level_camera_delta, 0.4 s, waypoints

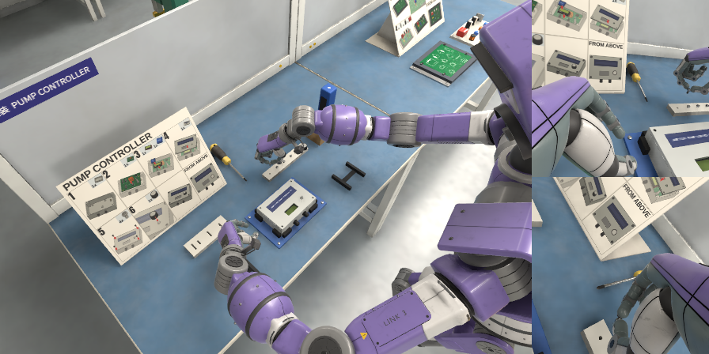R -2 927 746, 3 100 -1, -98 3 17, 0, tips 17 35 107, 19 54 108, 6 44 68, -10 41 61. L -60 899 481, 50 70 51, 71 0 -71, 13, tips 15 -27 124, 15 -67 125, 6 -43 74, -10 -40 66. Base. Camera 1006, -1 80 60, 100 2 0

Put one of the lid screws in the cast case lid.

R522494357500499500500t501504498i501497498m500500499r500500499 L500500500500500500501t500501501i500500500m500500500r500500500 B500500500
